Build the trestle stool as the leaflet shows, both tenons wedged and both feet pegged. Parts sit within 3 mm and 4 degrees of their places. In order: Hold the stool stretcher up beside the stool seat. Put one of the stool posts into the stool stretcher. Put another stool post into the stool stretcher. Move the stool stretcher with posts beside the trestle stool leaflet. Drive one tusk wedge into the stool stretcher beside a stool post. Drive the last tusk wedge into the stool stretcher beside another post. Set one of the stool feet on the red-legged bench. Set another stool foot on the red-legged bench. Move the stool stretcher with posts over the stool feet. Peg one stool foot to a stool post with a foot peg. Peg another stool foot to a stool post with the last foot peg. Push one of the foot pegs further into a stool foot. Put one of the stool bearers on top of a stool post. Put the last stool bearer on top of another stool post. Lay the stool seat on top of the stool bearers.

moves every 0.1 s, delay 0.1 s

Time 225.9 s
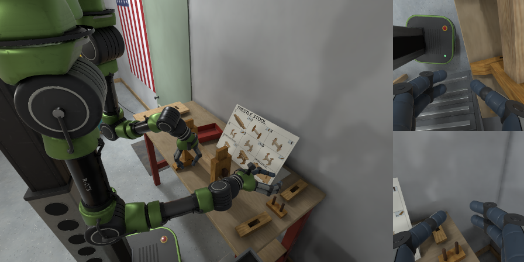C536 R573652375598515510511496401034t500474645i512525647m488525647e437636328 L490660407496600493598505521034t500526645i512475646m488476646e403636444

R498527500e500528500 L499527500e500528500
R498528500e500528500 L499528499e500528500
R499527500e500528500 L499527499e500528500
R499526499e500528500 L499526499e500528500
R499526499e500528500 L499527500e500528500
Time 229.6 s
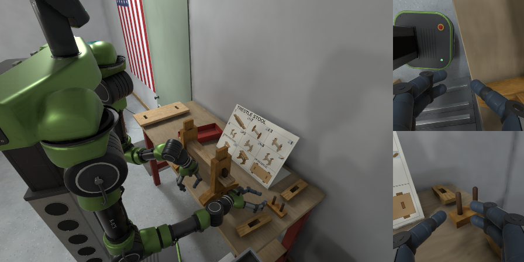C536 R571696389599514509509500400034t500474645i512525647m488525647e441674328 L490696407496600493598505521034t500526645i512475646m488476646e404673444

R530502503500501499500t500503500i500496500m500497500
R532503503t500506499i500494499m500495499
R529503503t500515495i500488496m500488497
R525503503500500500500t500502500i500498500m500498500
R517502502t500497502i500503501m500502501
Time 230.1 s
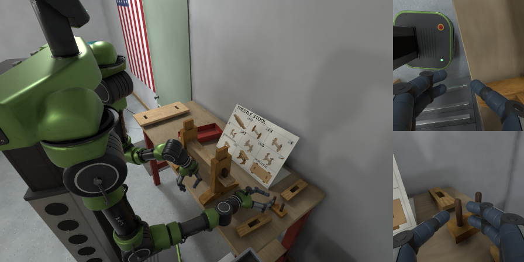C536 R581697390599513508509500400020t500481644i512517645m488519645e450674333 L490696407496600493598505521034t500526645i512475646m488476646e404673444

hold
Ri500505501
hold
hold
Rt500504500i500496500m500497500
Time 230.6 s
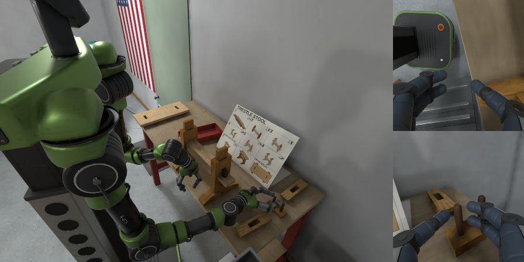C536 R586698391599513509509500400025t500479646i512521646m488520646e454673334 L490696407496600493598505521034t500526645i512475646m488476646e404673444

Rt500505500m500496500
Rt500505500m500496500
Rt500505500i500496500m500496500
Rt500505500i500496500m500496500
Rt500505500i500496500m500496500
Rt500505500i500495500m500496500
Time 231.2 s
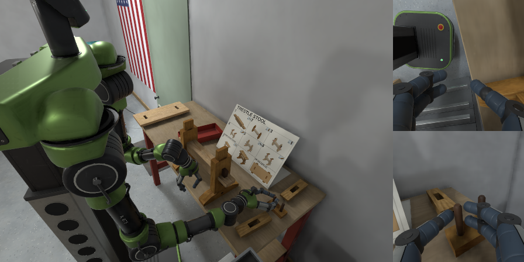C536 R586698391599514509509500400011t500486646i512515646m488515646e454673334 L490696407496600493598505521034t500526645i512475646m488476646e404673444

Rt500501500i500495500m500496500
Rt500503498i500498499m500499499
Rt500506497i500497498m500496498
Rt500510495i500495497m500495497
Rm500494498
